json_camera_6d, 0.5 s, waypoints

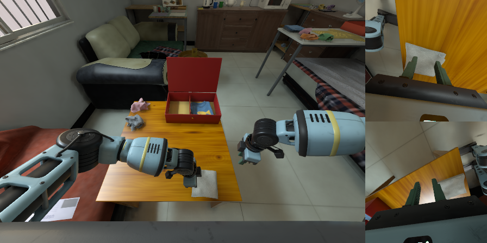R 270 170 561, -1 64 77, -27 73 -62, 30. L 56 275 583, 25 64 73, 4 -76 65, 44. Base. Head 0 50. Camera 1226, 0 -64 -77
{"right": {"position": [0.270, 0.170, 0.561], "rotation": [0.963, 0.215, -0.163, -0.270, 0.734, -0.623], "gripper": 0.030}, "left": {"position": [0.056, 0.275, 0.583], "rotation": [-0.968, 0.129, 0.216, 0.043, -0.762, 0.647], "gripper": 0.044}, "base": [0.000, 0.000, 0.000], "head": [-0.001, 0.872]}

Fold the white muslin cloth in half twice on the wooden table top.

{"right": {"position": [0.270, 0.170, 0.561], "rotation": [0.963, 0.215, -0.163, -0.270, 0.734, -0.623], "gripper": 0.030}, "left": {"position": [0.075, 0.277, 0.594], "rotation": [-0.986, 0.083, 0.146, 0.031, -0.765, 0.643], "gripper": 0.041}, "base": [0.000, 0.000, 0.000], "head": [-0.001, 0.872]}
